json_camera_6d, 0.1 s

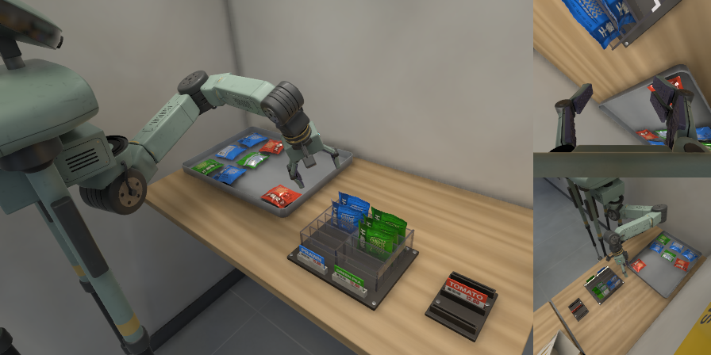R 132 -15 890, 41 57 72, -90 40 20, 92. Base. Camera 1438, -12 -84 -53
{"arm": {"position": [0.132, -0.015, 0.890], "rotation": [0.173, 0.721, -0.671, -0.896, 0.398, 0.197], "gripper": 0.092}, "base": [0.000, 0.000, 0.000]}

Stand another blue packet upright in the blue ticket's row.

{"arm": {"position": [0.122, -0.029, 0.917], "rotation": [0.440, 0.543, -0.715, -0.824, 0.560, -0.082], "gripper": 0.092}, "base": [0.000, 0.000, 0.000]}
